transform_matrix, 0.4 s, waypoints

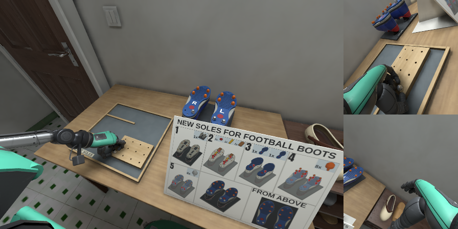R 480 -335 551, 0 0 -100, 100 0 0, 96, tips 15 -12 123, 21 106 124, 4 106 125, -13 107 122, -28 104 102. L 319 389 22, 0 0 -100, -84 54 0, 14, tips 17 -26 107, 17 -67 108, 6 -44 74, -10 -40 66, -21 -39 60. Base. Head 20 39. Camera 128 29 554, 66 27 -71, 34 -94 -4
right matrix: -0.002 1.000 -0.004 0.480 1.000 0.002 0.001 -0.335 0.001 -0.004 -1.000 0.551; gripper: 0.096; thumb: 0.015 -0.012 0.123; index: 0.021 0.106 0.124; middle: 0.004 0.106 0.125; ring: -0.013 0.107 0.122; little: -0.028 0.104 0.102
left matrix: -0.544 -0.839 -0.005 0.319 -0.839 0.544 -0.001 0.389 0.003 0.003 -1.000 0.022; gripper: 0.014; thumb: 0.017 -0.026 0.107; index: 0.017 -0.067 0.108; middle: 0.006 -0.044 0.074; ring: -0.010 -0.040 0.066; little: -0.021 -0.039 0.060
base: 0.000 0.000 0.000
head: 0.349 0.681

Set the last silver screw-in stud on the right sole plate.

left matrix: -0.543 -0.839 -0.004 0.319 -0.839 0.543 0.000 0.389 0.002 0.004 -1.000 0.021; gripper: 0.007; thumb: 0.018 -0.031 0.107; index: 0.018 -0.062 0.108; middle: 0.007 -0.044 0.074; little: -0.021 -0.039 0.059
